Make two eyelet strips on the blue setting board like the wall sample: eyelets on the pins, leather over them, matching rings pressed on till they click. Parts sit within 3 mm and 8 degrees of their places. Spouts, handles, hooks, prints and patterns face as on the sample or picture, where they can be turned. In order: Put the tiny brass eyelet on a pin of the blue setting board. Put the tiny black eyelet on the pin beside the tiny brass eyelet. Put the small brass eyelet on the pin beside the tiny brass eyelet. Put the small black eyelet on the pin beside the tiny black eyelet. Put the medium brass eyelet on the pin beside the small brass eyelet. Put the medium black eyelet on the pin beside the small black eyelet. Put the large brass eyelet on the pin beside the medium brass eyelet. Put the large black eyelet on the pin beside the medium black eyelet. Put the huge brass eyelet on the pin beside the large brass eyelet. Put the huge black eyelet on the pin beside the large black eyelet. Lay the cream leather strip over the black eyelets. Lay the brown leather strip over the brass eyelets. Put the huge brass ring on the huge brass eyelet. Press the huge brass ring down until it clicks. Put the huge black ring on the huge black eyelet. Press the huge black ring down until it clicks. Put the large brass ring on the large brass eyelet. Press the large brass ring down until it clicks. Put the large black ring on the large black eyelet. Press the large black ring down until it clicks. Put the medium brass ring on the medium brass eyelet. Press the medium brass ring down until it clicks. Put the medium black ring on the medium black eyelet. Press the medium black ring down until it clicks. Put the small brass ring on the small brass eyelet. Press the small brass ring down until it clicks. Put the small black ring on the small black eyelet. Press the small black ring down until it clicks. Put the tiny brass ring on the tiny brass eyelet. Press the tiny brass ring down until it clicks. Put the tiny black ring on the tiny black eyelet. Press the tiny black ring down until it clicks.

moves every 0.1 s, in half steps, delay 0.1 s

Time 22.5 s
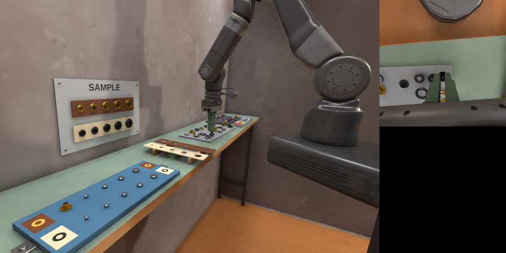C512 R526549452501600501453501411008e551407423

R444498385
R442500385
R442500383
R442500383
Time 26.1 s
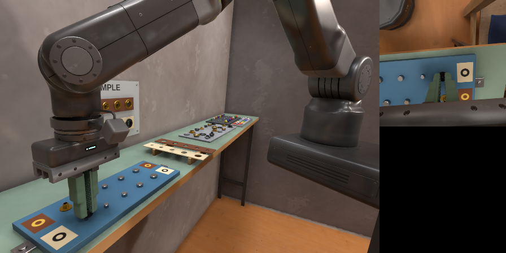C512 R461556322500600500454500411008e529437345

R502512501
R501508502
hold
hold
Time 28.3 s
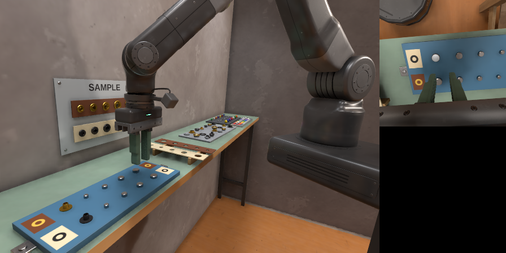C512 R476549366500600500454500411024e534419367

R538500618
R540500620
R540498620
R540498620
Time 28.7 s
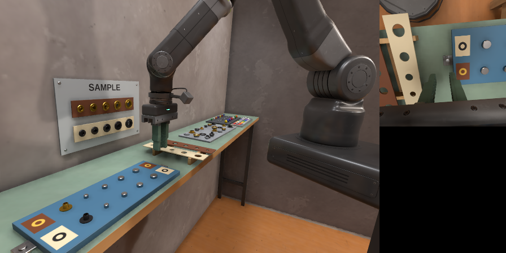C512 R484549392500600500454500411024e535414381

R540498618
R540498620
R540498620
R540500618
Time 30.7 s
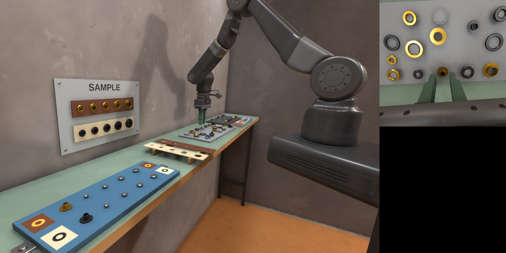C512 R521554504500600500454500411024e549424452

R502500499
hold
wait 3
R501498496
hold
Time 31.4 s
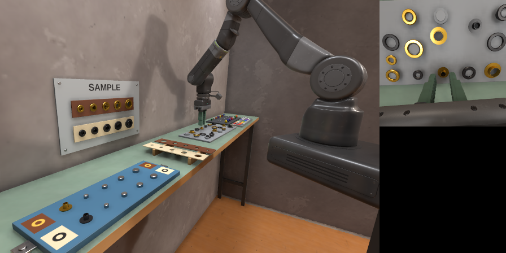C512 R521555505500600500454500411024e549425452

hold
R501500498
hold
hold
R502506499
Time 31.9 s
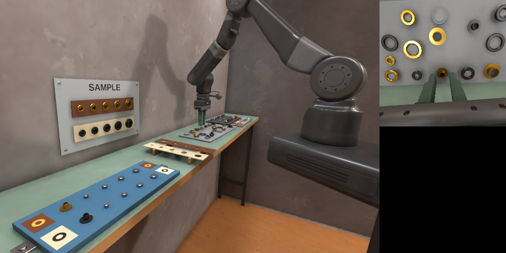C512 R520555504500600500454500411024e549425452

R504512499
R502516499
R502516499
R502512499
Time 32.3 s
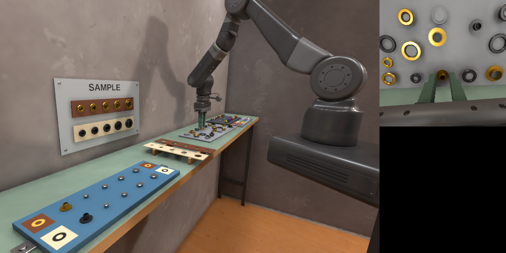C512 R521558504500600500454500411024e548426453

R502506499
R502502499
hold
hold
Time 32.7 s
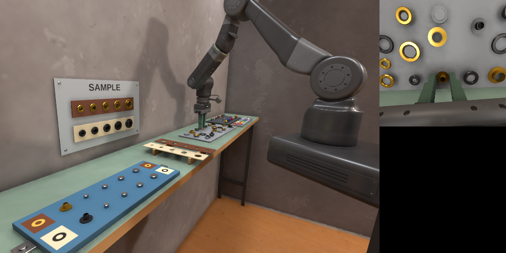C512 R521559504500600500454500411024e547427454

hold
R501498498500500500476
hold
hold
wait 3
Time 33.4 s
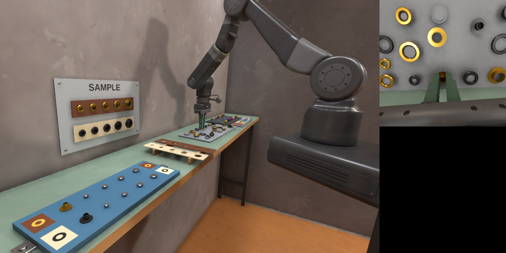C512 R521559504501600500454500411011e547427454

R502490499
R502476499
R496462485
R485452459
R472458427
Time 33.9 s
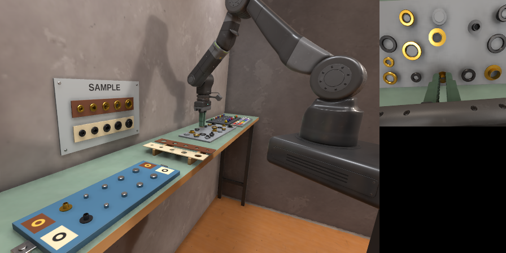C512 R520555503500600500454500411011e549424452

R461476401
R455492386
R454498382
R454498382
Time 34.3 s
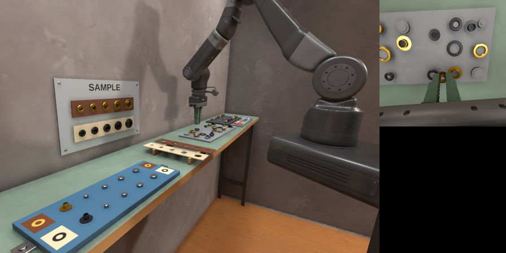C512 R512549484501600500454501411011e546417438

R454498382
R454498382
R456500383
R456500383
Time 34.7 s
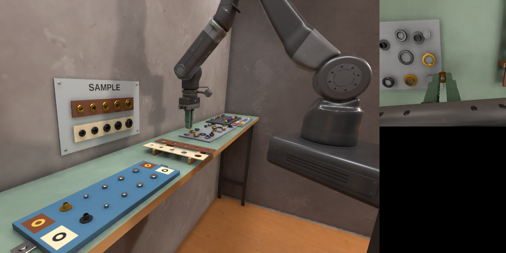C512 R502549458501600501454501411011e541414423

R456498381
R454498382
R454498384
R454498384
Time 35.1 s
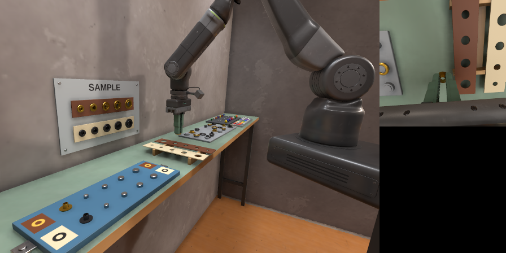C512 R492549433501600501454501411011e536414407

R454498384
R456500383
R456500383
R454498382
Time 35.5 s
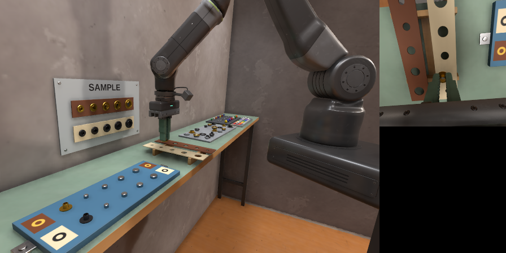C512 R482549408501600501454501411011e533415392

R454498384
R454500384
R454498384
R456498383
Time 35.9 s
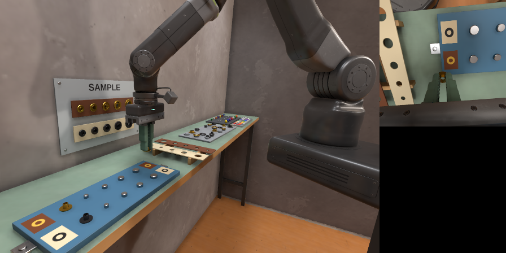C512 R472549383501600501454501411011e530419378

R454498384
R454500384
R455500386
R460504397
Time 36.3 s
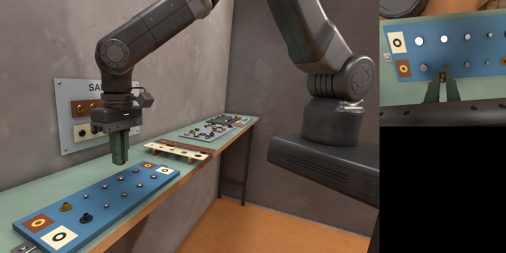C512 R462549357501600501453501411011e528426364

R466512414
R476520440
R488524472
R498520492
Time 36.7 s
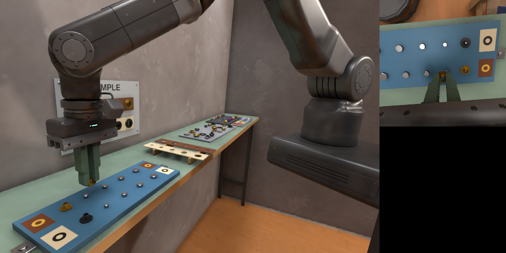C512 R454552339501600500454501411011e525436354

hold
hold
hold
hold
hold
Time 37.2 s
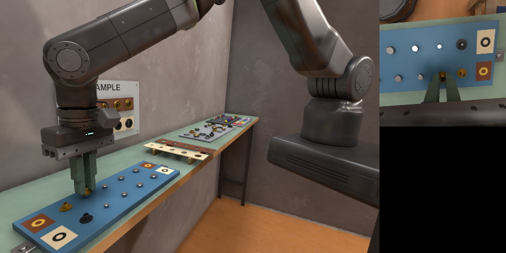C512 R454555337500600500454500411011e524437353

R501500504
hold
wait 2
R501504502
R501510502
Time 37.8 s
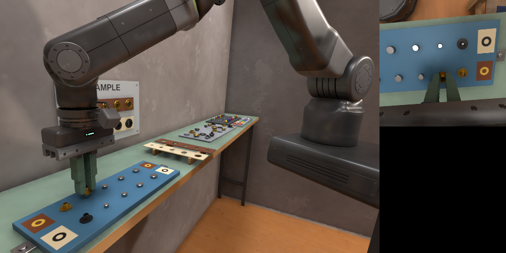C512 R454555338500600500454500411011e524438353

R501512502
R502512499
R502510501
hold
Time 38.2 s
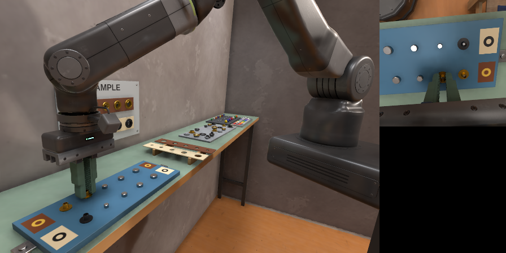C512 R454558338500600500454500411011e523439353

R501500502
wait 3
R502500501500500500513
hold
hold
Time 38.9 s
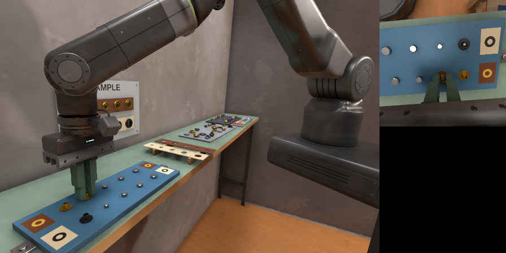C512 R454558338500600500454500411011e523440353

hold
hold
hold
R500492500
R501478502
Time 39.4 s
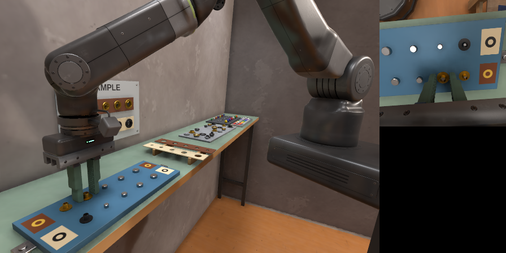C512 R454558338501600500454500411024e523440353

R510464516
R524456541
R538464571
R552480594
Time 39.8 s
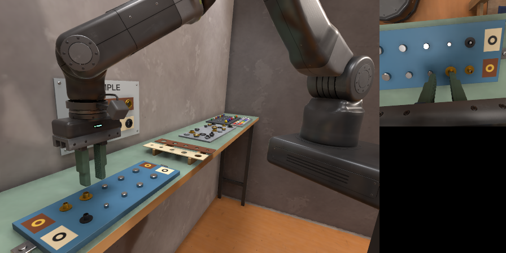C512 R457551343500600500454500411024e526434356

R560492606
R561496610
R561498610
R561500610
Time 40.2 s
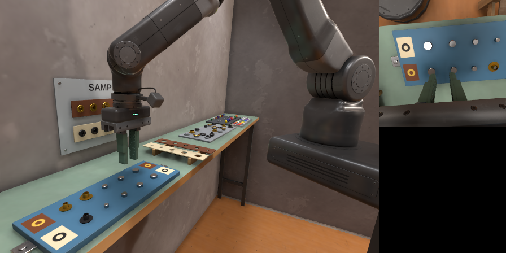C512 R469549366500600500454500411024e530423367

R563500609
R563498609
R560498608
R560498608
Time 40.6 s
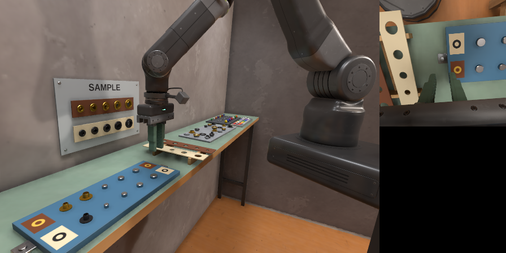C512 R482549389500600500454500411024e534415380

R560500608
R561498610
R563498609
R562498608
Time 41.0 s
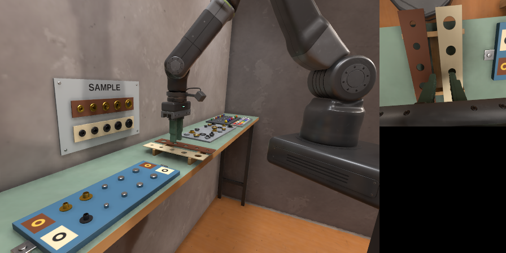C512 R494549413500600500454500411024e537411394

R560498608
R560500608
R562500608
R560498608
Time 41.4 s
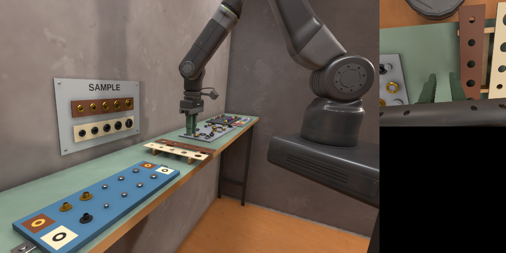C512 R507549436500600499454500411024e542409408

R561498610
R563498609
R562498608
R559500604
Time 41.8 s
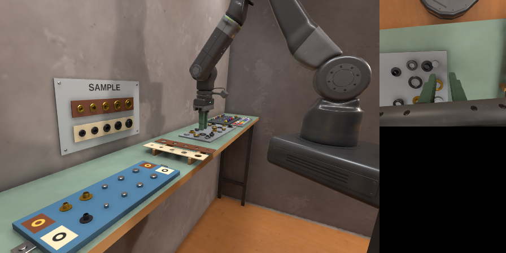C512 R520549459500600499454500411024e547409424

R553504596
R544512579
R532518556
R517522526
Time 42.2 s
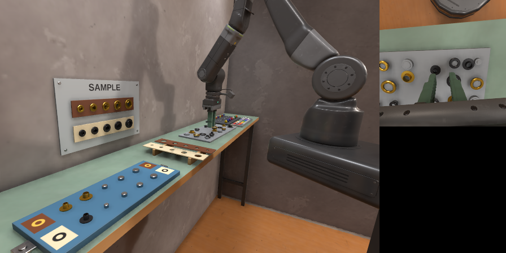C512 R531551478500600500454500411024e553412437

R506518507
R502510499
R500502500
hold
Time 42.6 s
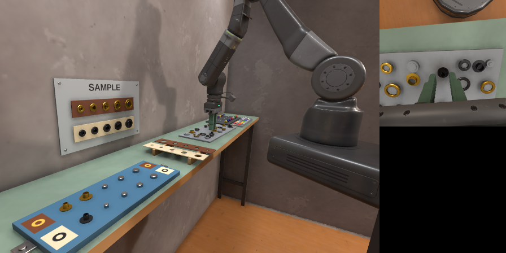C512 R532555481501600500454500411024e552414441

hold
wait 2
R501498496
hold
hold
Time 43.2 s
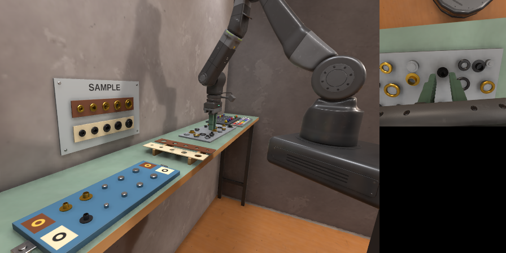C512 R532554480501600500454500411024e552414441

hold
R504506501
R504514501
R504518499
R502516499
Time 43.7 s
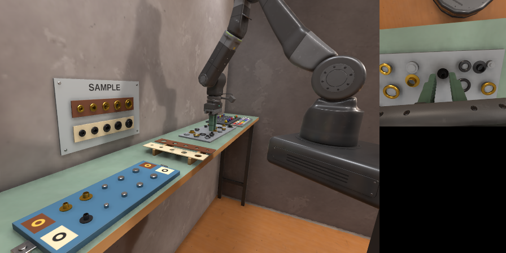C512 R532556481501600500454500411024e551415442

R502512499
R500508500
hold
hold
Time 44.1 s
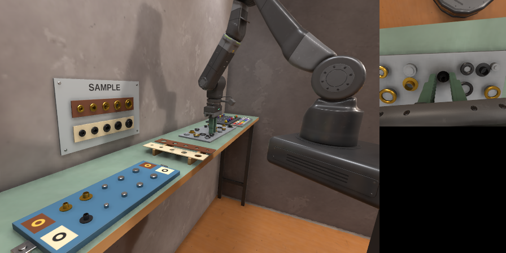C512 R532559481501600500454500411024e550417443

hold
R501498498501500502476
hold
hold
hold
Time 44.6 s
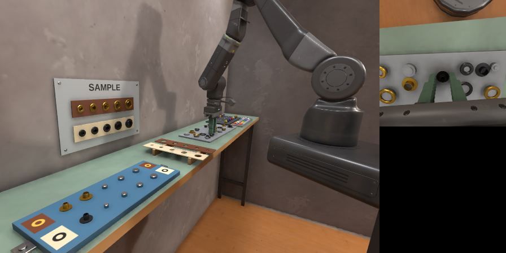C512 R532559480500600500454500411024e550417443

hold
hold
R502492499
R502478499
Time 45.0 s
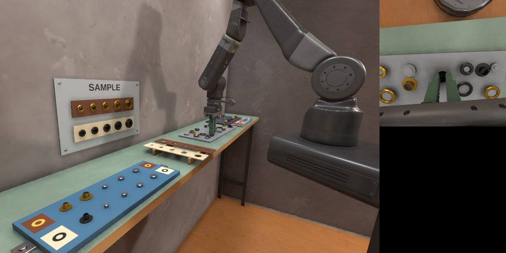C512 R532559480500600500454500411011e550417443

R496462485
R485452460
R471458429
R459476403
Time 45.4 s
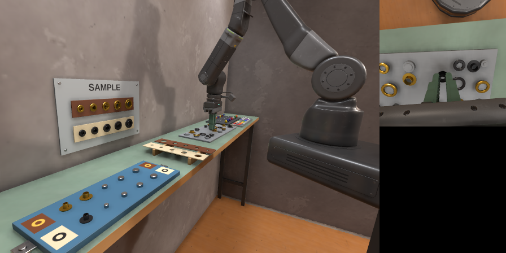C512 R530552477500600500454500411011e552412438

R451492389
R452498384
R452498384
R452500384
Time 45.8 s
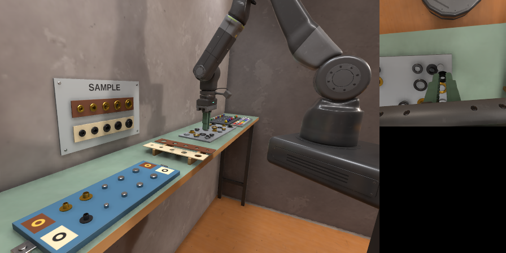C512 R521549455500600501454501411011e548408422

R450500385
R450500385
R450500385
R453500386
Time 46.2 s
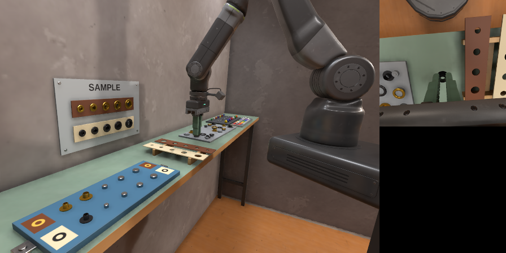C512 R510549430500600501453501411011e543408406

R451498387
R450498385
R450500385
R450500385
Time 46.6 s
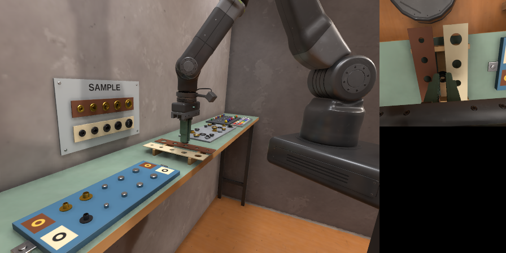C512 R499549405500600501454501411011e540409390

R451500387
R451500387
R451498387
R451500387
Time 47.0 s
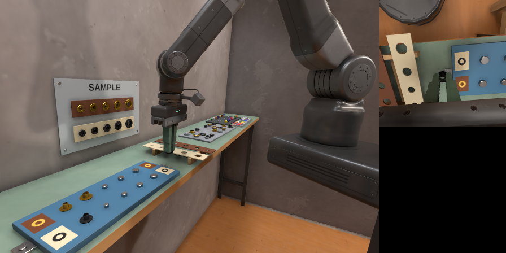C512 R488549381500600501453501411011e538413376

R451500387
R451500387
R451498387
R451500389
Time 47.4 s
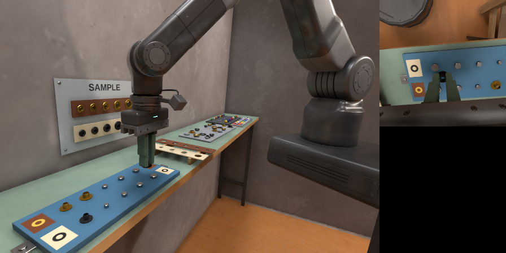C512 R478550356500600501453501411011e536419363

R456504400
R464512419
R477518444
R488524472
